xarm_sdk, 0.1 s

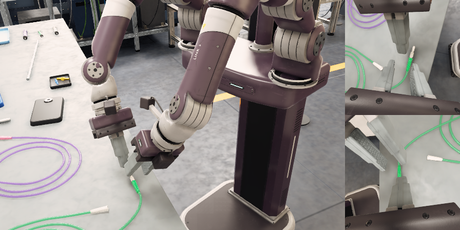R 542 60 62, 11 52 -85, 98 -18 1, 0. L 539 114 75, 25 -53 -81, -91 15 -38, 34. Base. Camera 839 616 570, -54 -66 -53, -76 65 -4
right.set_servo_cartesian([542.0, 60.4, 62.2, 179.3, -32.1, 79.8])
right.set_gripper_position(0)
left.set_servo_cartesian([538.9, 114.1, 75.2, -155.2, -26.3, -110.9])
left.set_gripper_position(306)
base.move(0.0, 0.0, 0.0)

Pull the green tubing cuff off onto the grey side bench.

right.set_servo_cartesian([539.2, 62.3, 61.2, 179.3, -32.1, 78.3])
right.set_gripper_position(235)
left.set_servo_cartesian([537.9, 115.7, 75.2, -155.2, -26.3, -112.1])
